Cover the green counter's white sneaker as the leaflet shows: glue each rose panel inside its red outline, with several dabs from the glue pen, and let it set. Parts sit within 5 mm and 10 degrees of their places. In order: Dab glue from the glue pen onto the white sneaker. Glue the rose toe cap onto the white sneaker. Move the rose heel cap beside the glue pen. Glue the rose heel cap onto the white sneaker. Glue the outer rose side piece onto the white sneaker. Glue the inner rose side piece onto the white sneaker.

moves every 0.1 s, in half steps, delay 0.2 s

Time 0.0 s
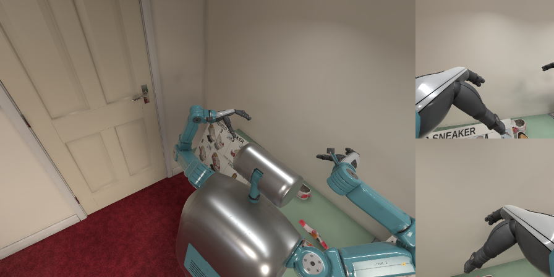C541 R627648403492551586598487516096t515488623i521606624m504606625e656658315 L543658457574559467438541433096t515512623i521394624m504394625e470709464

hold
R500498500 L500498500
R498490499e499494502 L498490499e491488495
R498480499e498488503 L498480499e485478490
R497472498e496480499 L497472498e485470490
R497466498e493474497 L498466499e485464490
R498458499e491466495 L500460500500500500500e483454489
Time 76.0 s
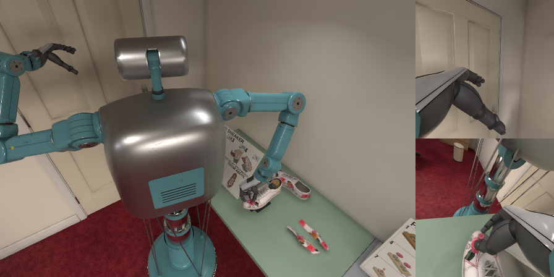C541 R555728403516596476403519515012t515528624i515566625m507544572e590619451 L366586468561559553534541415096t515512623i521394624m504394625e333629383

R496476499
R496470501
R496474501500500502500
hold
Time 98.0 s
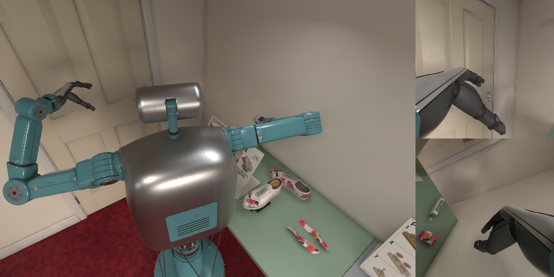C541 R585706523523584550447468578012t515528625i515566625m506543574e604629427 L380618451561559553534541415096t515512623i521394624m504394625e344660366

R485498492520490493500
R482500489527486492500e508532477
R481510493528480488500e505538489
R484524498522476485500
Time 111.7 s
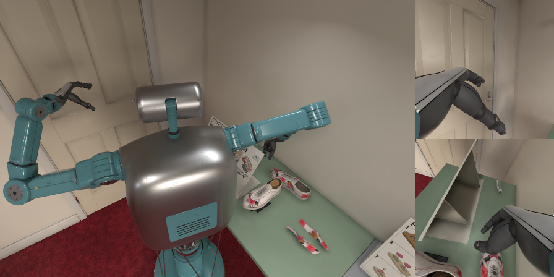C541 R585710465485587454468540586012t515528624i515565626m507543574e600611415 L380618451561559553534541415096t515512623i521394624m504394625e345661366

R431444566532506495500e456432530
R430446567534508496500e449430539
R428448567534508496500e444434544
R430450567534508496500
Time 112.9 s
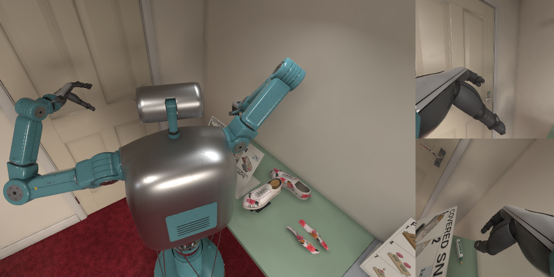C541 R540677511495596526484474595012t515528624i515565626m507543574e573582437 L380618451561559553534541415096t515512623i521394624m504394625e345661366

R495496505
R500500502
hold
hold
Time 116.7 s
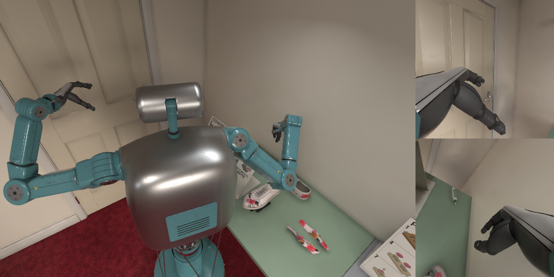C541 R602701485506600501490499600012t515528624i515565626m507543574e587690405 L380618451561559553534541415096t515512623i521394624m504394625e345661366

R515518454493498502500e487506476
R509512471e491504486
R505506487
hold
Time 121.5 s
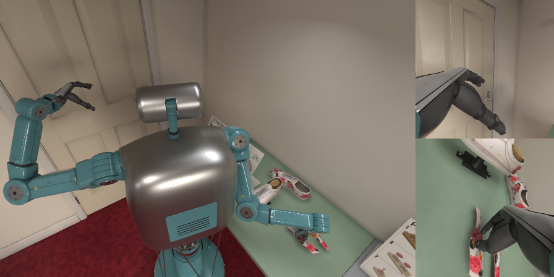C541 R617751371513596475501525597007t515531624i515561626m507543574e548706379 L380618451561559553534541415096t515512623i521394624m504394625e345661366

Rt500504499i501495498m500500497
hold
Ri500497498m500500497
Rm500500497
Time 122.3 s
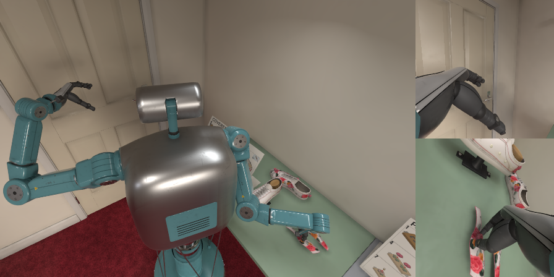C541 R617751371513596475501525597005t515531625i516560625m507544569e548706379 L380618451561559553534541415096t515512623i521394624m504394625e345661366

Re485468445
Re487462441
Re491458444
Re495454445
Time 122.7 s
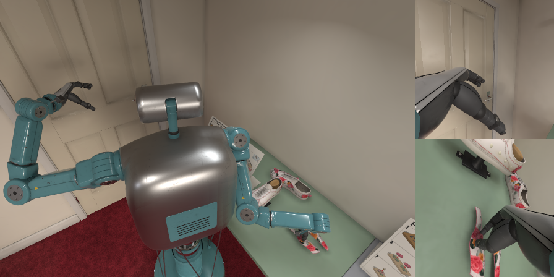C541 R617751371513596475501526597005t515532625i516560625m507544569e546702372 L380618451561559553534541415096t515512623i521394624m504394625e345661366

Re498450448
Re504446451
Re508444457
Re511444462
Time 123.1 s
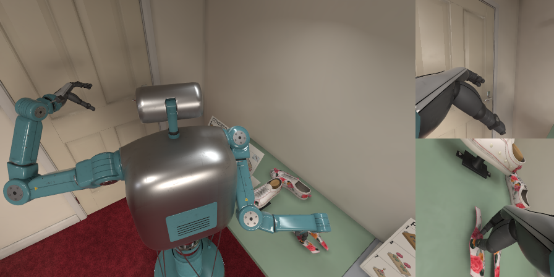C541 R617751371513596474501526597005t515532625i516560625m507544569e544692361 L380618451561559553534541415096t515512623i521394624m504394625e345661366

Re510458474
hold
hold
hold
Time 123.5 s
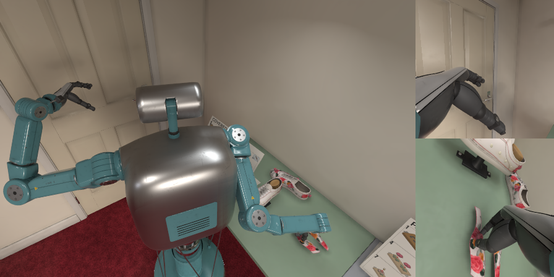C541 R617751371513596475501526597005t515532625i516560625m507544569e546681353 L380618451561559553534541415096t515512623i521394624m504394625e345661366

R500480500
R500460502501502502500
R496454507501510506500
R492460515501518513500
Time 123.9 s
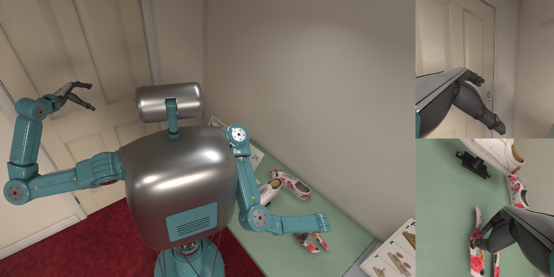C541 R617750371513596475501525597005t515532625i516560625m507544569e546680352 L380618451561559553534541415096t515512623i521394624m504394625e345661366

R491472520502524517500
R490482524503528521500
R488488526503532523500
R486490525501532523500
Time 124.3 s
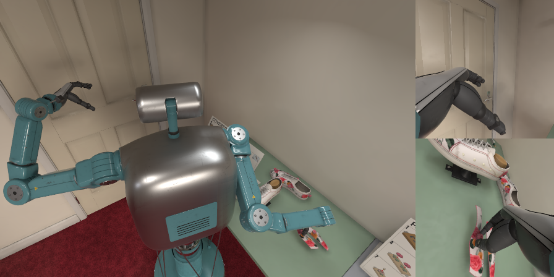C541 R615742374502597475511525596005t515532625i516560625m507544569e547676350 L380618451561559553534541415096t515512623i521394624m504394625e345661366

R488490526501532521500t501504498m500500499
R488490526503532523500
R486490525503532523500
R486490523503530521500
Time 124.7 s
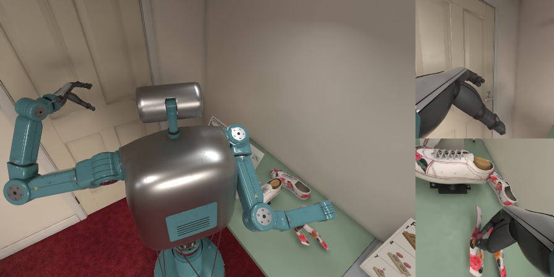C541 R611739379480596478529527592005t515532625i516560625m507544569e549676351 L380618451561559553534541415096t515512623i521394624m504394625e345661366

R486490523503530521500
R486490525503532523500
R486490525503532523500
R486492523503532521500
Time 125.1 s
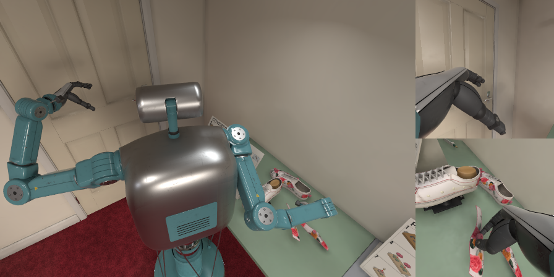C541 R608737385461591487545531584005t515532624i516560625m507544568e551676351 L380618451561559553534541415096t515512623i521394624m504394625e345661366

R486492523503532521500
R484490523503532523500
R484490523501530523500
R484492523501530523500
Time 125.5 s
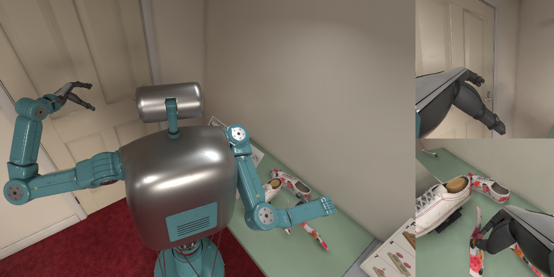C541 R604734391445583500558538572005t515532624i516560625m507544568e551676352 L380618451561559553534541415096t515512623i521394624m504394625e345661366

R484492523503532521500
R484492523503532521500
R484492523503532523500
R482492522503532523500
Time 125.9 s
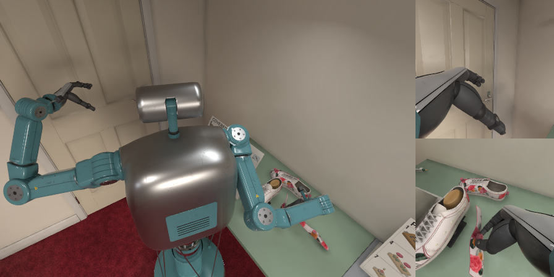C541 R600732396433573516566548558005t515532624i516560625m507544568e550677352 L380618451561559553534541415096t515512623i521394624m504394625e345661366

R482492522503532521500
R482492522501530521500e481512502
R483492521501530521500
R485494521502528519500
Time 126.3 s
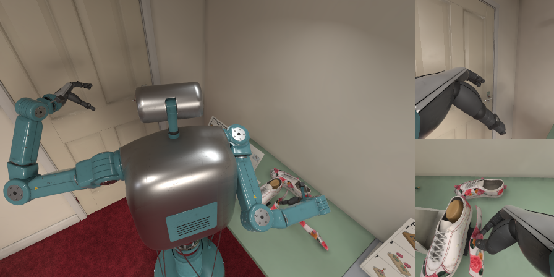C541 R596730402428561534569558543005t515532624i516560625m507544568e547678352 L380618451561559553534541415096t515512623i521394624m504394625e345661366

R485504519503518513500
R486514515502508507500
R491512510
hold
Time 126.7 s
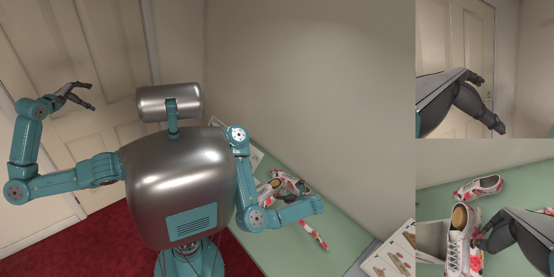C541 R593729407428551548568567530005t515532624i516560625m507544568e543681352 L380618451561559553534541415096t515512623i521394624m504394625e345661366

hold
hold
R497502505499496504500
R491504510501494506500
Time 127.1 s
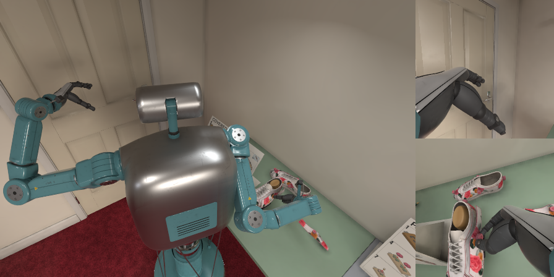C541 R591730408428550549567568530005t515532624i516560625m507544568e542682352 L380618451561559553534541415096t515512623i521394624m504394625e345661366

R491506512501496506500
R489506510e505494497
R491504510e502488492
R492502508e502486492
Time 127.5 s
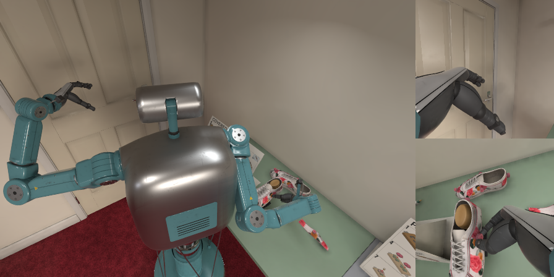C541 R590731411425547547564570532005t515532624i516560625m507544568e544682353 L380618451561559553534541415096t515512623i521394624m504394625e345661366

Re501492496
hold
hold
hold
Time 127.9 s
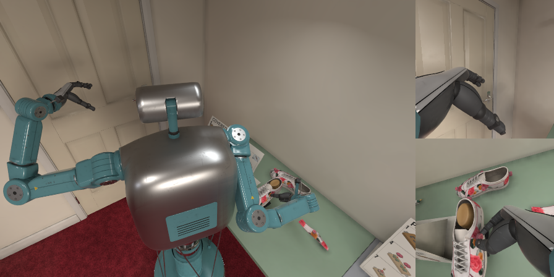C541 R589731412425547547564570532005t515532624i516560625m507544568e544680352 L380618451561559553534541415096t515512623i521394624m504394625e345661366

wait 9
Rt500502500i500498500
Rt500501500i500499500
Rt500499500i500501500
Rt500498500i500502500
Rt500497500i500503500
Ri500503500
Rt500499500i499503500
Ri499503500
Ri499503500
R500502502i500503500
R502500500
R505498495e507490496
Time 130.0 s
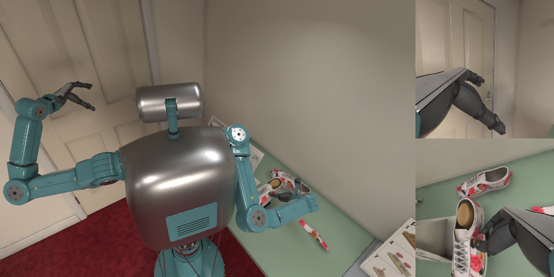C541 R589731412425547547564570532010t515528624i515564625m507544568e544680352 L380618451561559553534541415096t515512623i521394624m504394625e345661366

R509496488e512482493
R514494483m500500502e514482493
R517492481t500499500e516478492
R521488480m500501503e523468489
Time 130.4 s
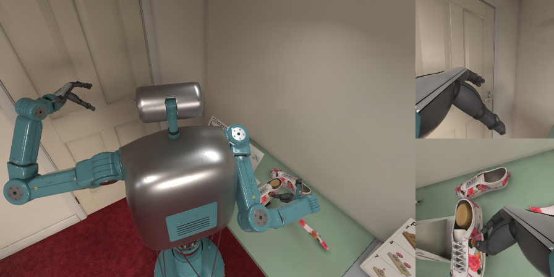C541 R590731410425547547564570532011t515528624i515565625m507544568e545678351 L380618451561559553534541415096t515512623i521394624m504394625e345661366

R518488484m500500502e521470491
Rm499500502
Rm499500502
R500500500m500500502
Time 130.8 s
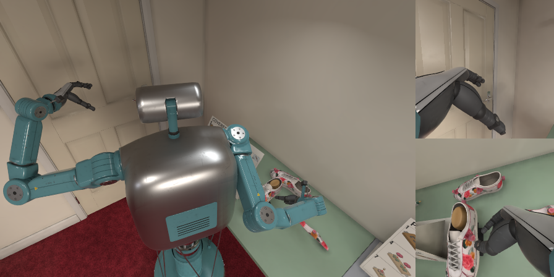C541 R594729407425547547564570532012t515528624i515566625m507544571e549672349 L380618451561559553534541415096t515512623i521394624m504394625e345661366

Rm500500502
Rm500500502
hold
R497502497500496500500t500501500
R496508493502488500500t500503500i500498500m500500498e510494500
R493514486506480501500t500501500i500501500m500501500e522492503
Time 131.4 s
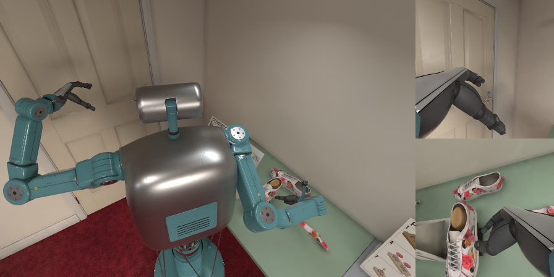C541 R593729406425547546564570533012t515528624i515566625m506543574e549672349 L380618451561559553534541415096t515512623i521394624m504394625e345661366

R489520479508472500500t500503500i500498500m500500498e530490505
R485524476508466500500t500498500i500501500m500500501e535486507
R484526473508462502500e541484510
R484526473508462502500e533506516
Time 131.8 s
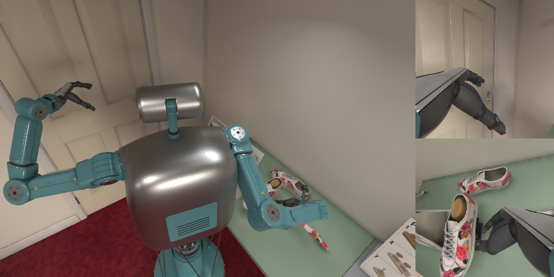C541 R591732403418545536557568545010t515530624i516565625m506544573e553671349 L380618451561559553534541415096t515512623i521394624m504394625e345661366

R484526473508462500500e518528521
R484526473510462500500e508546527
R484526473510462502500e512536526
R481528475508462502500
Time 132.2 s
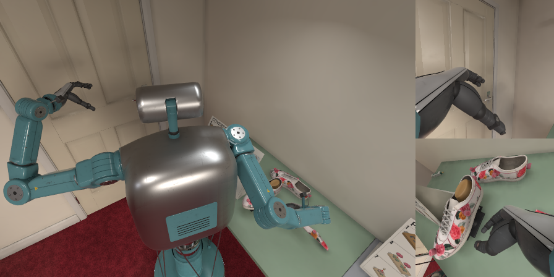C541 R587738396411542514541565564012t515528624i516566625m506544574e559672352 L380618451561559553534541415096t515512623i521394624m504394625e345661366

R481526475508462500500
R481526475508462500500
R482526473508462500500
R484522471508462500500
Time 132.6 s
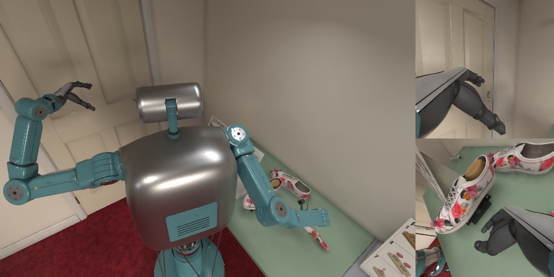C541 R583743389409541492520560577013t515528624i516566625m506544574e563677357 L380618451561559553534541415096t515512623i521394624m504394625e345661366

R484516471511462498500
R487506468512464493500
R492494463513466489500
R495482460512468484500
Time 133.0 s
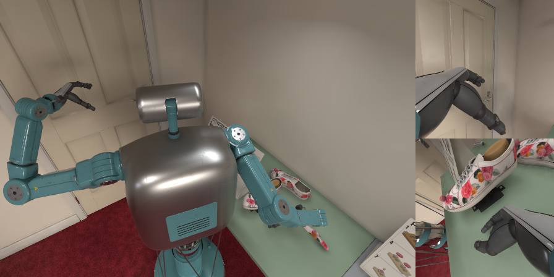C541 R580748383415544470498554584013t515528624i516566625m506544574e566679360 L380618451561559553534541415096t515512623i521394624m504394625e345661366

R500470459513470480500
R506458456516474475500
R511450455517478473500
R513444456517482471500e444472466
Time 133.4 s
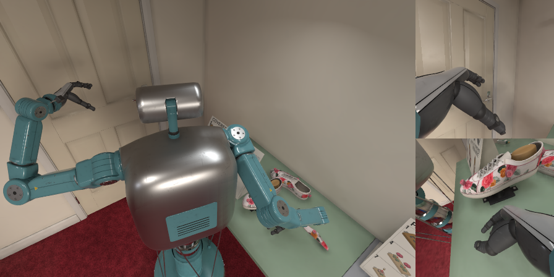C541 R580743373431558457485547587013t515528624i516566625m506544574e562673355 L380618451561559553534541415096t515512623i521394624m504394625e345661366

R515438456517484471500e441488473
R522446458519484474500e455494483
R533462465520480476500e480492491
R548492479518476486500e519502507
